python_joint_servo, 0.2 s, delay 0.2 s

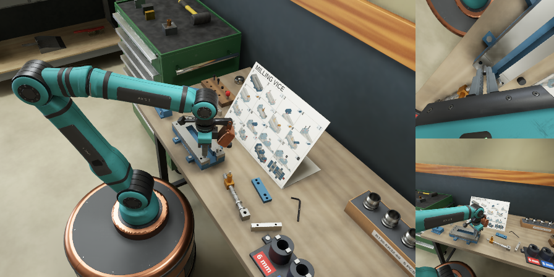R joints 33 -29 130 0 79 -3, 306 -162 899, 0 0 -100, 51 86 0, 9. Camera -142 -941 1842, 36 62 -70, 87 -50 1
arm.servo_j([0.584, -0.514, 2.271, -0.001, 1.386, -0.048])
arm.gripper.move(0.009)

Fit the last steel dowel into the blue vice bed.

arm.servo_j([0.585, -0.512, 2.283, -0.001, 1.371, -0.048])
arm.gripper.move(0.000)
